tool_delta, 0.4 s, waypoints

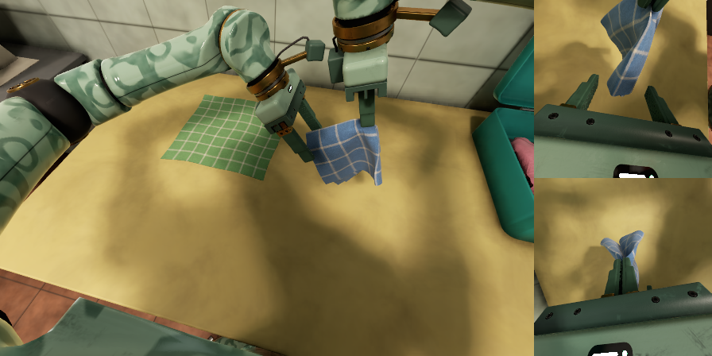R 160 254 297, 34 94 -8, -23 0 -97, 2. L 84 328 319, 60 76 -23, -29 -6 -95, 76. Base. Head 15 55. Camera 1245, 0 82 57, 100 0 0

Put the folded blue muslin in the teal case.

R499500500500521500499 L499502503504512501500 B500500500 E499500
